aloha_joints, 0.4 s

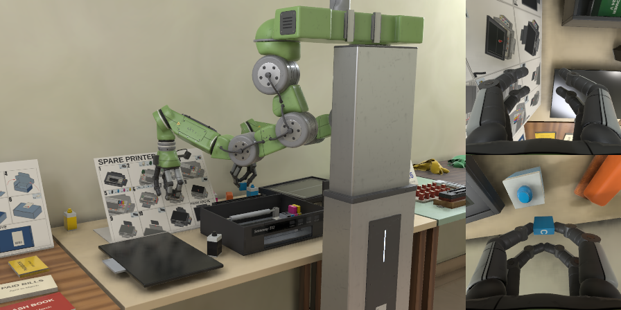R joints -11 25 31 36 148 91 83, 687 -107 74, 30 -4 -95, 15 99 1, 26, tips 18 -20 146, 18 22 146, -18 6 141, -18 -5 141. L joints 29 -23 77 57 58 -145 29, 422 384 149, 0 0 -100, -100 0 0, 48, tips 18 32 146, 18 -32 146, -18 -32 146, -18 31 147. Torso joints 743. Base. Camera -1060 1130 567, 81 -55 -17, -56 -83 0
[0.504, -0.409, 1.350, 1.002, 1.015, -2.534, 0.509, 0.38, 0.018, 0.032, 0.146, 0.018, -0.032, 0.146, -0.018, -0.032, 0.146, -0.018, 0.031, 0.147, -0.184, 0.444, 0.546, 0.635, 2.576, 1.591, 1.441, 0.20, 0.018, -0.020, 0.146, 0.018, 0.022, 0.146, -0.018, 0.006, 0.141, -0.018, -0.005, 0.141, 0.743, 0.000, 0.000, 0.000]

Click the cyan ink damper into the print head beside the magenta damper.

[0.505, -0.410, 1.351, 1.003, 1.015, -2.535, 0.509, 0.38, 0.018, 0.032, 0.146, 0.018, -0.032, 0.146, -0.018, -0.032, 0.146, -0.018, 0.031, 0.147, -0.189, 0.388, 0.648, 0.678, 2.528, 1.711, 1.369, 0.09, 0.018, -0.004, 0.141, 0.018, -0.001, 0.138, -0.018, 0.000, 0.139, -0.018, 0.001, 0.139, 0.743, 0.000, 0.000, 0.000]
